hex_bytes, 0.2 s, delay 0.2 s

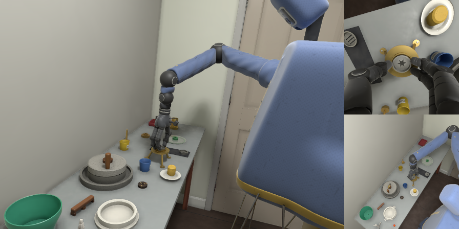R -8 484 1195, 0 100 -1, -52 -1 -85, 47, tips 0 -36 177, 15 32 176, -15 35 178. Base. Camera 579, 3 25 97, 99 -11 0

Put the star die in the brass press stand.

8A48727788008008009CC8008008008007F07FD80080D800800800800
